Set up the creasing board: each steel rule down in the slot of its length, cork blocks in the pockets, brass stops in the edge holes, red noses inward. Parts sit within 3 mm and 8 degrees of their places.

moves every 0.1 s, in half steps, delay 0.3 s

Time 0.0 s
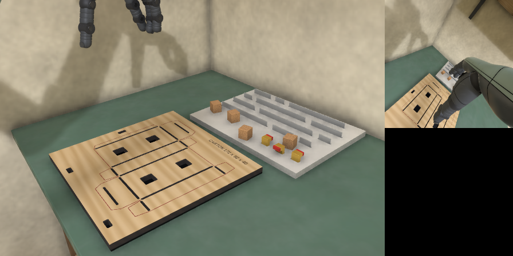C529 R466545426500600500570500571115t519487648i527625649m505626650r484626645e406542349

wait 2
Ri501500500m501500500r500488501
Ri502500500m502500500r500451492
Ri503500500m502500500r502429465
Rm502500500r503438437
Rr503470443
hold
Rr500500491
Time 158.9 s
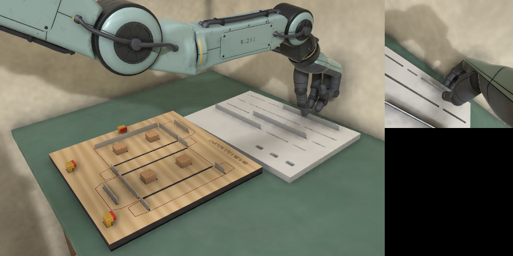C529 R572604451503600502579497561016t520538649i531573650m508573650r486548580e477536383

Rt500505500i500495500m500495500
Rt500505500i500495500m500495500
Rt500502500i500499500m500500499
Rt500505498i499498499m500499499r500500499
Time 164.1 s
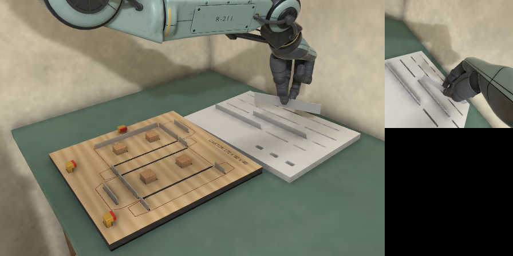C529 R554592444503600502557496582000t519548648i531564650m508564649r486552567e466517375

R417502473500464500500
R417500473500464500500
R417500473500464500500
R417500473501464503500
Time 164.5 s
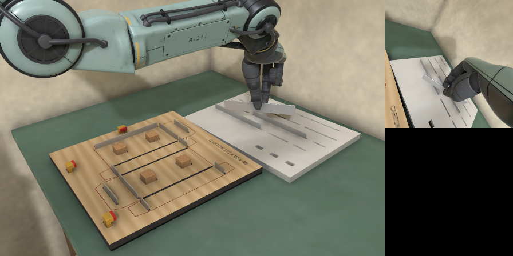C529 R536592439504600503534495594000t519548648i531564650m508564649r486552567e454530366

R415500472501464503500
R417500473500464500500
R417502473500464500500
R416500475499464502500
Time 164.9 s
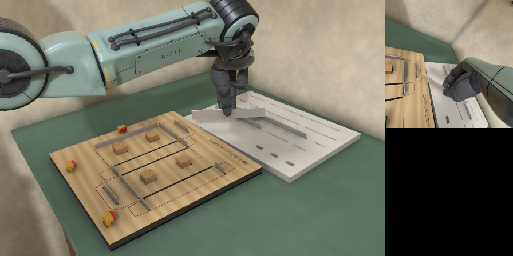C529 R517591432504600505507495600000t519548648i531564650m508564649r486552567e443537360

R416500475499464502500
R417502473499464502500
R417502473501464503500
R419506474501464503500
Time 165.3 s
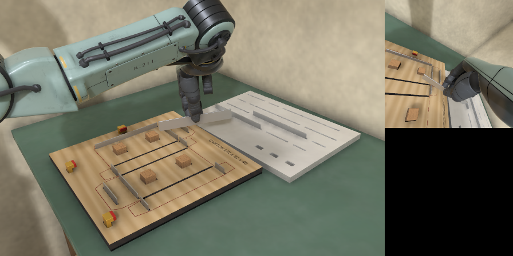C529 R499591426504600506480495598000t519548648i531564650m508564649r486552567e433542354

R425518476500466500500
R437530479500468500500
R463538487501480503500
R488536497501492503500
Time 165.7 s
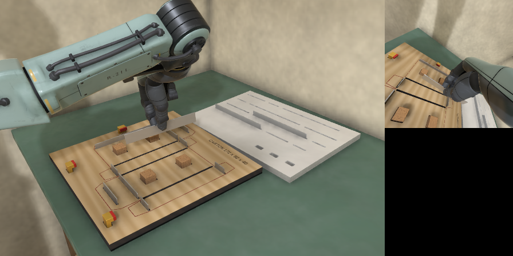C529 R481593420503600508455494589000t519548648i531564650m508564649r486552567e424545350

R498522499499496502500
hold
hold
hold
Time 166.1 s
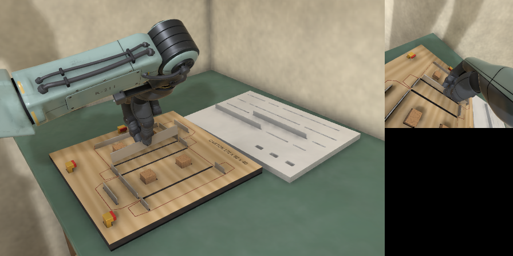C529 R474600418501600508444494583000t519548648i531564650m508564649r486552567e420546348

R499504504498502499500
R497512508
R497514505498500499500
R496510502
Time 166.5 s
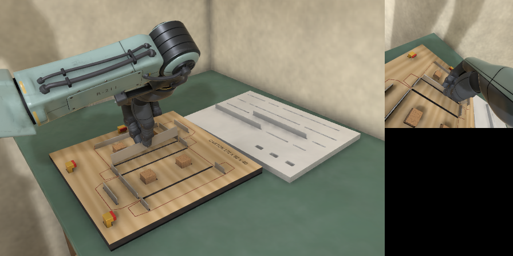C529 R474600418501600508444494582000t519548648i531564650m508564649r486552567e420545349

R496506499
R495506497
R499508497498500503500
R502508501497500505500
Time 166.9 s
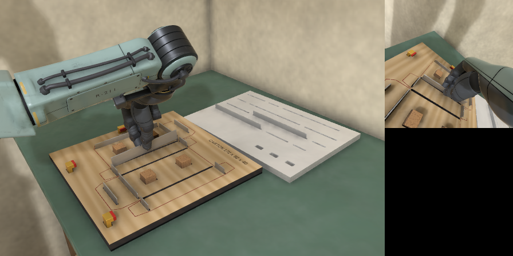C529 R473603419502600507444495583000t519548648i530564650m508565649r486552567e420545349

hold
R500500500499500502500
hold
hold
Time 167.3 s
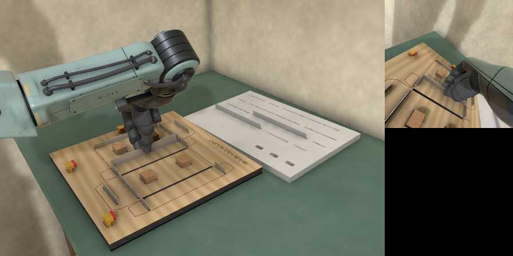C529 R473605419500600505444495583000t519548648i530564650m508564649r486552567e421545349

R502504501499500502500t502511496i499494498m499495498
R502508501498500503500t501504499i500498499m500498499
R502506501t500499500i500501500m500501500
R502502501
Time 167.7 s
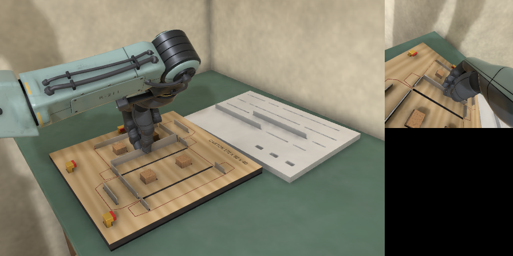C529 R473605419499600505444495583000t519548648i531564650m508565649r486552567e422545350

Rt500499500i499501500m500501500
Ri500501500m500501500
Rt500497500i500503500m500503500
Rt500492500i500507500m500506500r500498504
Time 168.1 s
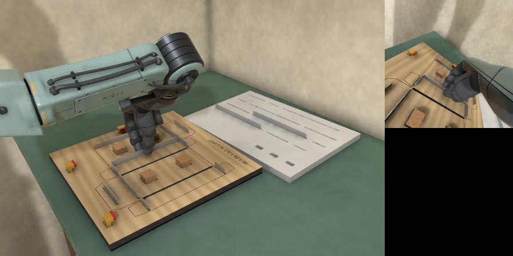C529 R473606419498600504444495583000t520546649i531566650m508566650r486552567e423545350

Rt500490500i500507500m500506500r500498506
Rt500491500r500499506
R500496500t500493500m500502500r500499507
R500480500r500499506
